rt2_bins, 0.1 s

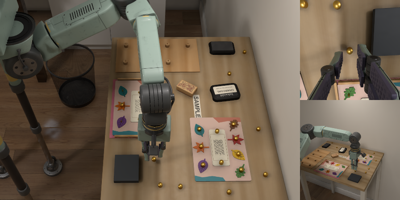R 618 -250 45, 0 0 -100, -100 5 0, 24. Base. Camera 602 -820 1016, 0 61 -79, 100 0 0

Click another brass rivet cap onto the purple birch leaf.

0 128 128 127 128 128 128 204 128 128 128
